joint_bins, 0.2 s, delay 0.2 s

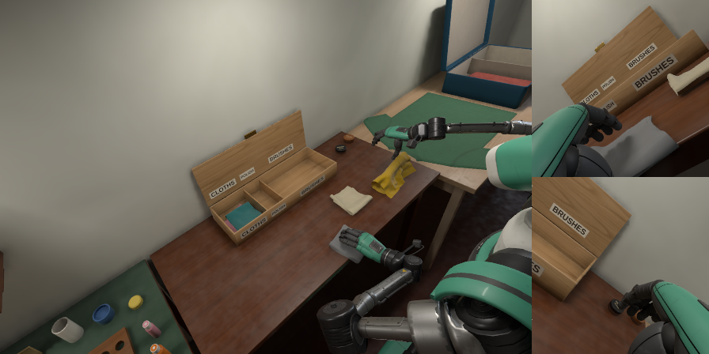R joints 79 79 -74 118 44 -50 54, 566 -303 985, 32 1 -95, 95 1 32, 79, tips 15 0 125, 21 94 125, 3 94 125, -13 94 121, -28 96 107. L joints 60 32 -108 117 -31 -96 107, 442 34 802, 64 3 -77, -77 -5 -64, 88, tips 15 4 125, 21 -98 126, 4 -101 125, -13 -98 122, -28 -97 106. Torso joints 237. Base. Camera 106 564 1692, 65 -40 -65, -63 -76 -15

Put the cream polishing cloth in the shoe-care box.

128 128 128 128 128 128 128 211 128 128 128 128 128 128 128 128 128 128 128 128 128 128 128 128 129 128 130 128 127 127 208 128 128 128 128 128 128 128 130 128 128 128 128 128 129 129 128 128 128 128
